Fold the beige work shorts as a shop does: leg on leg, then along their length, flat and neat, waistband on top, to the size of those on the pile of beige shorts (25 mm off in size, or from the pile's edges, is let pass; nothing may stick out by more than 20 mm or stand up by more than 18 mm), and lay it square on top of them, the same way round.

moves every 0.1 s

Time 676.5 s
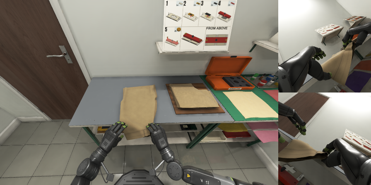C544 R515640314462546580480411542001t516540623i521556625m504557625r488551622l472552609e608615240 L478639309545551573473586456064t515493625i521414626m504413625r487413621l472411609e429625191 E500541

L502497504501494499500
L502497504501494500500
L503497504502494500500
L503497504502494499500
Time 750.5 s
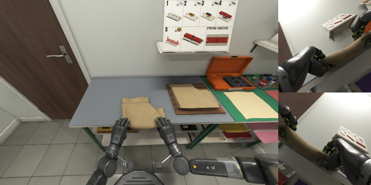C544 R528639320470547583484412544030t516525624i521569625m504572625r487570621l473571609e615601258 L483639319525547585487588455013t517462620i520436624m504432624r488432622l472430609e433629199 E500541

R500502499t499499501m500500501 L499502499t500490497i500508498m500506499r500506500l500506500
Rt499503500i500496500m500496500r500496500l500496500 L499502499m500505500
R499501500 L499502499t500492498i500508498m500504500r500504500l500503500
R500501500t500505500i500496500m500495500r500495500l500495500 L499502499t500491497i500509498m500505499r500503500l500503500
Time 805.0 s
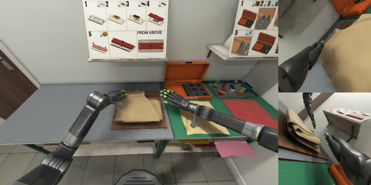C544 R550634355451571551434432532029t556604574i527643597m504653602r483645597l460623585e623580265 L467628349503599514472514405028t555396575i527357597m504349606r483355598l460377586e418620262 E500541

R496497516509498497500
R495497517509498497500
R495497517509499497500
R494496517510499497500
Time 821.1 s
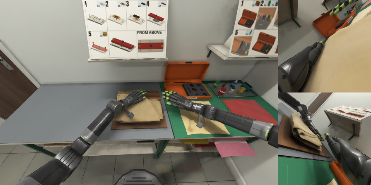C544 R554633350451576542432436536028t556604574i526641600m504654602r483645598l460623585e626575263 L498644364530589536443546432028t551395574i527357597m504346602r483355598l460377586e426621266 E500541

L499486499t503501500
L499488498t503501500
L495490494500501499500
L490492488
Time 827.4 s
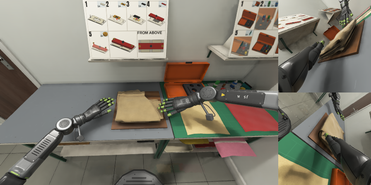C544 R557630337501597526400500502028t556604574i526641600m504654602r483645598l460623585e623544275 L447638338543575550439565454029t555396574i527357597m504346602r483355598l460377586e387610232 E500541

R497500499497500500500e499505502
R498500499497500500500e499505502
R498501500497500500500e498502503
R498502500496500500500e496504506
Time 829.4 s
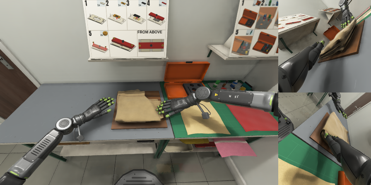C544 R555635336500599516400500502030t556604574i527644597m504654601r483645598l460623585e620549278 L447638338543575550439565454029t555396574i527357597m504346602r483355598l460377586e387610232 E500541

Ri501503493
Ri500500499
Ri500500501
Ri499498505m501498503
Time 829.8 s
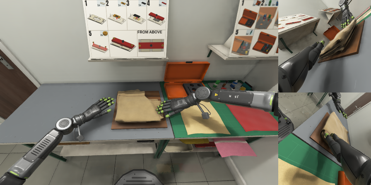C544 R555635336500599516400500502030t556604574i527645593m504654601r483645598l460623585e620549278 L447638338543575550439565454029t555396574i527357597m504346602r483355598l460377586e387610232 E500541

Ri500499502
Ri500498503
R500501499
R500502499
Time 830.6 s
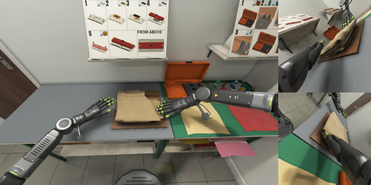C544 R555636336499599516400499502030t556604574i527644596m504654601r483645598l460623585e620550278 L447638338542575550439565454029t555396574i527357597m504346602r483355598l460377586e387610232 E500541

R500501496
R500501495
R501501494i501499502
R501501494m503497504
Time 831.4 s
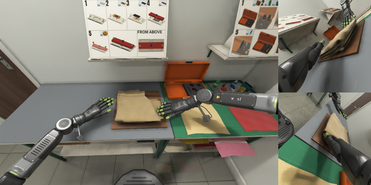C544 R555636333499599516400499503029t556604574i526643597m503653603r483645598l460623585e622549277 L447638338543575550439565454029t555396574i527357597m504346602r483355598l460377586e387610232 E500541

Rm505496503
R501502497m505496502
Rm506497502
Rm506498499
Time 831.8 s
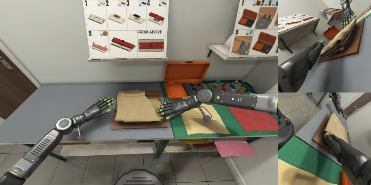C544 R555636333499599516400499503029t556604574i527643597m504653602r483645598l460623585e622549276 L447638338543575550439565454029t555396574i527357597m504346602r483355598l460377586e387610232 E500541

Rm505499499
hold
Ri500500501m503499502
R500502499
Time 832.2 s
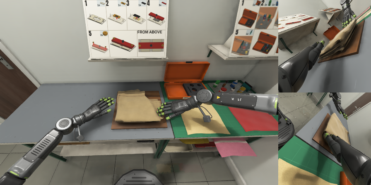C544 R556636333500599516400499503030t556604574i527644596m506654600r483645598l460623585e622549276 L447638338543575550439565454029t555396574i527357597m504346602r483355598l460377586e387610232 E500541

R500503499i500500501m502498504
R500504499m502496505
Ri500499501m502497504
Ri500501499m501496504
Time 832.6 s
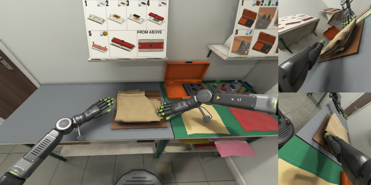C544 R555636333499599516400498503030t556604574i527644597m506654600r483645598l460623585e622549276 L447638338542575550439565454029t555396574i527357597m504346602r483355598l460377586e387610232 E500541

R500504499m501496505
Ri500499500
Ri500499500
R500504498i500498501m501495506
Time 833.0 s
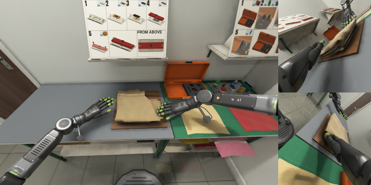C544 R555637333498599516400498503030t556604574i527644595m505654601r483645598l460623585e622550276 L447638338542575550439565454029t555396574i527357597m504346602r483355598l460377586e387610232 E500541

R500504497i500498502
R500504496
R500504496m502495506
R501504496i501498502
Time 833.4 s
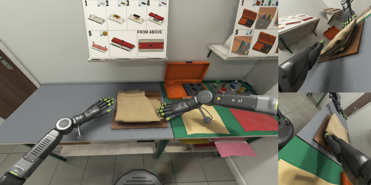C544 R555637332498599517400497503030t556604574i526644596m503654601r483645598l460623585e622550276 L447638338542575550439565454029t555396574i527357597m504346602r483355598l460377586e387610232 E500541

R501504495m503495506
R501504494m504494506
R501504494
R501504494i502499502m506494506
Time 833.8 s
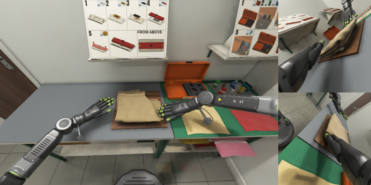C544 R556637331498599517400497504029t556604574i526643597m501654601r483645598l460623585e623550275 L447638338543575550439565454029t555396574i527357597m504346602r483355598l460377586e387610232 E500541

R501504494m507494507
R501505494m508494507
hold
R501504495m509493508
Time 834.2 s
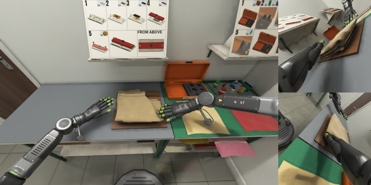C544 R556637330498599517400497504030t556604574i526644597m501655600r483645598l460623585e623549274 L447638338543575550439565454029t555396574i527357597m504346602r483355598l460377586e387610232 E500541

hold
Ri502499502m509492508
Rm509492508
Rm510491508
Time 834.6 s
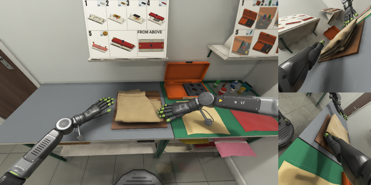C544 R556637330498599517400497504030t556604574i527643598m504654601r483645598l460623585e624549274 L447638338543575550439565454029t555396574i527357597m504346602r483355598l460377586e387610232 E500541

hold
Ri501499501
R501499497i501499500m509491509
R501493497e500498500
R501486498i500499500e501496498
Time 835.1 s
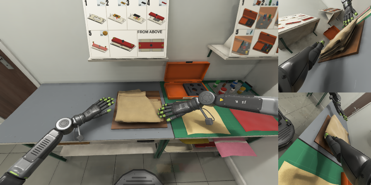C544 R556634329499599516400498503026t556604574i528640601m510650605r483645598l460623585e624549273 L447637338543575550439565454029t555396574i527357597m504346602r483355598l460377586e387609231 E500541

R500481499i499499500m504495506e503493495
R500479500i499504495m500498502e502490496
R499482500m495504496
R497488506501500500500m493505494
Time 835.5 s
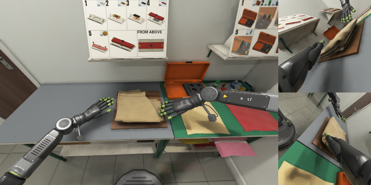C544 R556627329500599516400500502025t556604574i526640601m509648607r483645598l460623585e625546272 L447638338543575550439565454029t555396574i527357597m504346602r483355598l460377586e387610232 E500541

R493493513502500502500m494506494
R490498519503501503500i500499500m497504496
R489500523504501504500i500503496
R488500526505501505500
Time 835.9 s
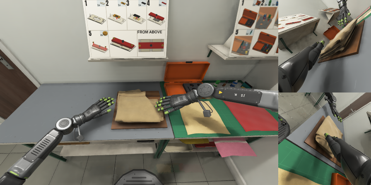C544 R551627337496598520400495503027t556604574i526639602m505653602r483645598l460623585e622547275 L447638338542575550439565454029t555396574i527357597m504346602r483355598l460377586e387610232 E500541

R487500527506501505500
R486500529506501506500
R486500530506501506500
R486500531507501506500i500499500
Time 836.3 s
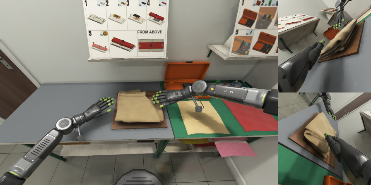C544 R546627350489595528401487504028t556604574i526641600m505653602r483645598l460623585e618553281 L447638338542575550439565454029t555396574i527357597m504346602r483355598l460377586e387610231 E500541

R485499532507501506500i501503496
R485500532508502507500
R485500532508502507500
R486500532508501507500i500503496
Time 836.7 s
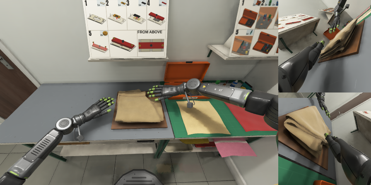C544 R539627363481591538403478504028t556604574i527641600m505653602r483645598l460623585e613560286 L447638338542575550439565454029t555396574i527357597m504346602r483355598l460377586e387610231 E500541

R486500533508501507500i500499500
R487501532508502507500i500503496
R487500532507502507500
R487500531507502507500
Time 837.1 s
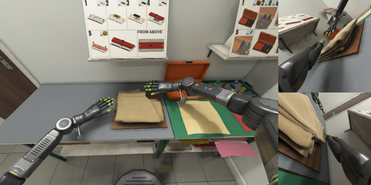C544 R533627377473584546405468503028t556604574i526641601m505653602r483645598l460623585e605570291 L447638338542575550439565454029t555396574i527357597m504346602r483355598l460377586e387610231 E500541

R487500531508502507500
R489501529508502506500i500499500
R489500528509502506500i500503496
R490500526509503506500
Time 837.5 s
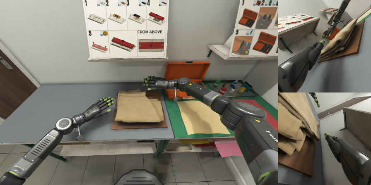C544 R528627390467576556409459502027t556604574i526640602m505653602r483645598l460623585e594578295 L447638338542575550439565454029t555396574i527357597m504346602r483355598l460377586e387609231 E500541

R491501524509504507500
R492501523509505507500
R492501521508505506500i500499500
R493500519508504505500i501502497
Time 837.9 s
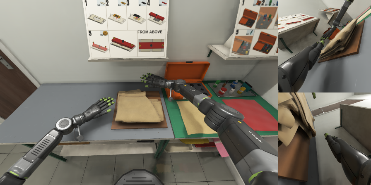C544 R525628399464566566413451502027t556604574i526639602m505653602r483645598l460623585e582585297 L447638338543575550439565454029t555396574i527357597m504346602r483355598l460377586e387609231 E500541

R494500518507504505500i501503496
R496500516506504504500
R496500513505503504500
R497500506504502502500
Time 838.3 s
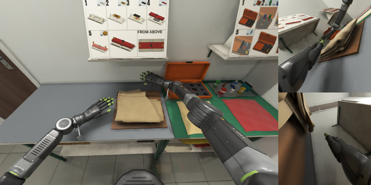C544 R523628406463558572416445502028t556604574i527640601m505653602r483645598l460623585e566585301 L447638338542575550439565454029t555396574i527357597m504346602r483355598l460377586e387609231 E500541

R498500501502501501500e482495503
R502500499
hold
hold
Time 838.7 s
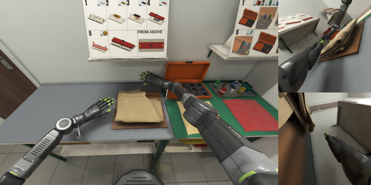C544 R522628406464558573416445502028t556604574i527640601m505653602r483645598l460623585e561584302 L447638338543575550439565454029t555396574i527357597m504346602r483355598l460377586e387609231 E500541

hold
hold
R502498499
R503498499
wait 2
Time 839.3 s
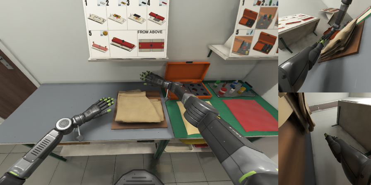C544 R523628406464558573416445502028t556604574i527640601m505653602r483645598l460623585e562584302 L447638338543575550439565454029t555396574i527357597m504346602r483355598l460377586e387610231 E500541

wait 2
Rt502499501i499489507m500493506r500498502l500499501
Rt504496502i498465512m500471517r501483512l501493506
Rt510492504i497447506m500449514r503458517l504475514
Rt505495503i498455496m500445503r503447509l506459510
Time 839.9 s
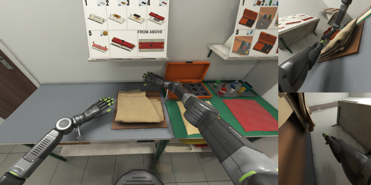C544 R523628406464558573416445502000t563598577i524596611m505612619r485614614l463606596e562584302 L447638338543575550439565454029t555396574i527357597m504346602r483355598l460377586e387610231 E500541

Rt503497502i499477494m500464495r503455496l506460500
Rt500498503i500492497m500484496r501475492l504471493
Rt501498501i500497498m500493496
Rm500496497r500496498
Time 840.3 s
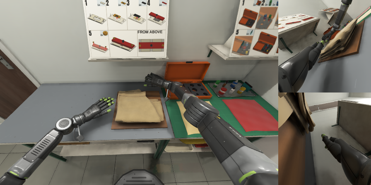C544 R523628406464558573416445502000t564596580i523581606m505585612r487579607l468569592e562584302 L447638338543575550439565454029t555396574i527357597m504346602r483355598l460377586e387610231 E500541

R501497499499500500500t501499500
R501495498496500500500
R500493495493500499500
R500493492491500499500
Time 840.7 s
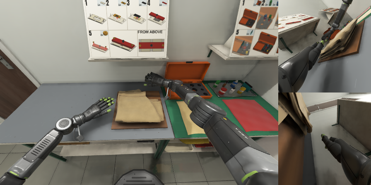C544 R523627405464563569416446505000t564596580i523580605m505584611r487578606l469569592e568584301 L447638338543575550439565454029t555396574i527357597m504346602r483355598l460377586e388610231 E500541

R499492491490499499500
R499492492489499499500
R498491492487499499500
R498492491486500499500
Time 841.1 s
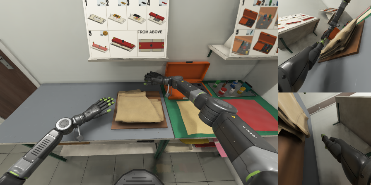C544 R522625401465574558415449513000t564596580i523580605m505584611r487578606l469569592e576581301 L447638338543575550439565454029t555396574i527357597m504346602r483355598l460377586e387610231 E500541

R498492491486500499500
R498493490485499499500
R497493490485500499500
R496495490487503499500
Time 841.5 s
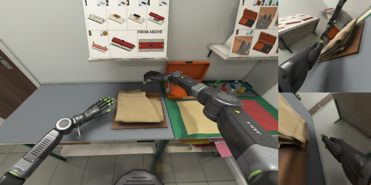C544 R520623397466584542414454523000t564596580i523580605m505584611r487578606l469569592e578574302 L447638338543575550439565454029t555396574i527357597m504346602r483355598l460377586e387610231 E500541

R494497489489507500500
R492498488491512501500
R488498487493515502500
R484499486494516502500
